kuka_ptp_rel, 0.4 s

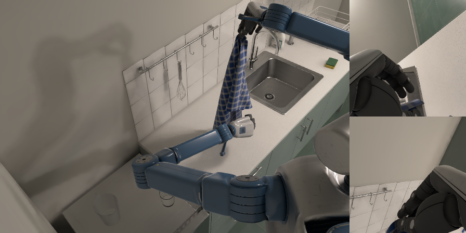R joints 104 8 -70 89 46 -90 86, 803 179 735, 39 27 -88, 92 -14 36, 0, tips 21 53 178, 30 71 178, 6 69 177, -18 70 173, -39 73 155. L joints 48 51 -75 108 27 -22 -31, 773 141 153, 82 -1 -57, 1 100 1, 36, tips 21 -38 176, 30 -95 178, 6 -95 178, -18 -96 173, -39 -99 155. Torso joints 623. Camera -367 419 1425, 70 5 -72, 1 -100 -6

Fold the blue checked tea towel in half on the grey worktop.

L: PTP_REL {A1 0.36, A2 -0.22, A3 -0.37, A4 -0.81, A5 0.44, A6 0.55, A7 -0.34}
L: GRIP(36.2)
